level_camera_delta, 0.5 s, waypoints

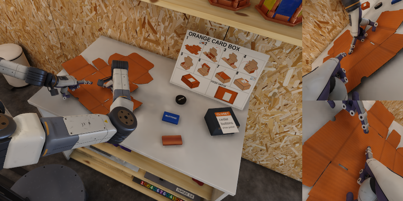R -112 825 687, 28 92 -26, -65 38 66, 71, tips 16 15 107, 21 160 62, 6 43 74, -10 40 66, -21 39 60. L -322 804 686, 8 99 7, -74 11 -67, 63, tips 16 -15 107, 27 -143 97, 6 -44 74, -10 -40 66, -22 -39 59. Base. Camera 823, 6 77 64, 100 -8 0

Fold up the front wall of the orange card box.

R501511495493498495498t500500500i507496512m500500501r500500500l501500499 L515519516500500500499t500500500m500500500r500500500l500500500 B500500500
